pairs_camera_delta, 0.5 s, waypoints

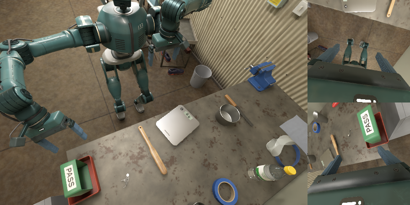R -305 145 508, 36 72 59, -91 41 5, 110. L 40 -190 627, -11 50 86, -90 32 -30, 110. Camera 765, 11 -50 -86

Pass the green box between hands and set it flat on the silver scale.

R: position x=-8 y=+18 z=-57 rotation rx=-14.5 ry=-15.7 rz=+4.8 | L: position x=+0 y=+0 z=+0
